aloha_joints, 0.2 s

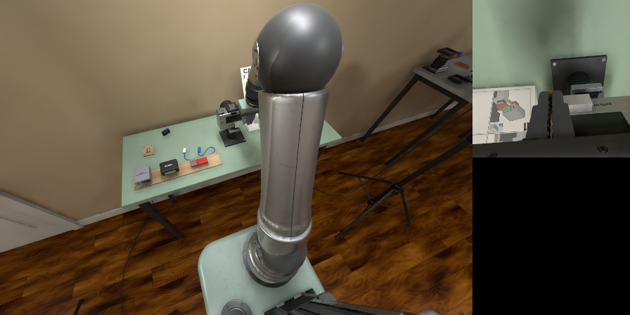R joints 4 17 -15 112 12 41 -26, 517 -128 151, 20 0 -98, 0 100 0, 2. Torso joints 463. Base. Camera 1 124 665, 56 -21 -81, -35 -94 0
[0.071, 0.302, -0.256, 1.954, 0.217, 0.710, -0.458, 0.02, 0.463, 0.000, 0.000, 0.000]

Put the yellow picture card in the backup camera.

[0.070, 0.311, -0.255, 1.940, 0.218, 0.714, -0.454, 0.00, 0.463, 0.000, 0.000, 0.000]
